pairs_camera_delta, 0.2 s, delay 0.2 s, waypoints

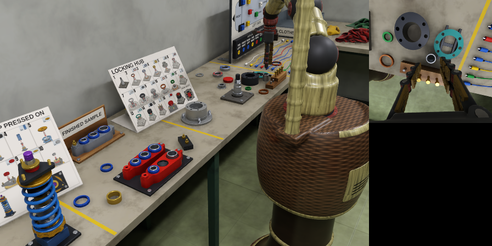R 462 -338 2018, 3 89 46, 33 -44 84, 49. Base. Camera 799, -5 -88 -48

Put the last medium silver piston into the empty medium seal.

position x=+1 y=+23 z=+13 rotation rx=+1.1 ry=+1.3 rz=+0.6 | base forward=+0 left=+0 turn_left=+0.0
